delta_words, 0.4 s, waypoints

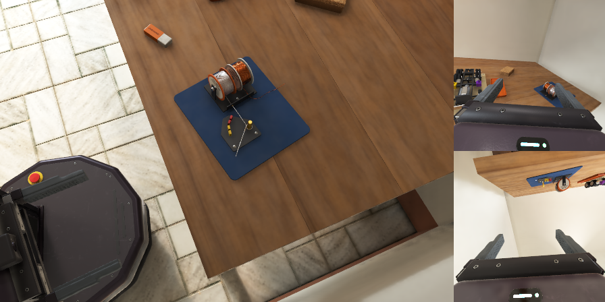R -147 439 83, 89 7 45, -44 -7 89, 110. L -163 435 555, 98 7 -16, -15 -13 -98, 110. Base. Camera 1403, 4 93 38, 100 -4 0

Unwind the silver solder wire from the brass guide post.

R left 4 up 3 away 11 tipnear 1 L left 4 down 4 away 11 tipnear 1 B486571499
